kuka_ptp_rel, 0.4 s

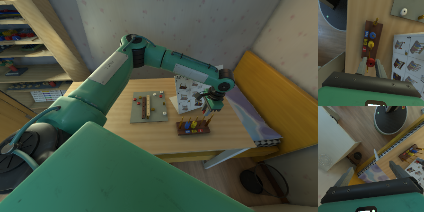R joints 7 113 20 120 -56 100 -144, 375 -419 463, 0 0 -100, 0 100 0, 110. L joints 95 13 -102 95 94 -80 23, 540 -37 188, 0 2 -100, 85 53 1, 27. Torso joints 673. Base. Head 27 51. Camera 123 32 659, 56 29 -78, 45 -89 0

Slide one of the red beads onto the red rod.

R: PTP_REL {A1 0.05, A2 -0.06, A3 -0.04, A4 -0.01, A5 -0.03, A6 0.05, A7 -0.02}
L: PTP_REL {A1 -0.75, A2 -1.00, A3 -0.13, A4 -1.07, A5 -0.56, A6 0.45, A7 0.13}
L: GRIP(0.0)
